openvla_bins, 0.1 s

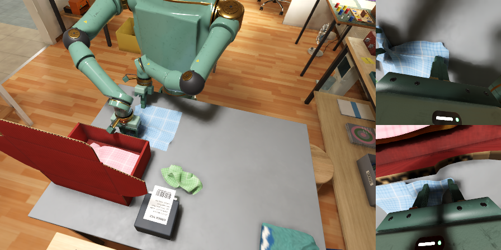R -260 43 927, -7 62 78, -97 -22 9, 46. L -223 -97 1037, -14 81 56, 21 -53 82, 0. Base. Camera 784, 6 -62 -79

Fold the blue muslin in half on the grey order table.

128 128 128 128 128 128 107 129 126 130 131 129 128 0 128 128 128
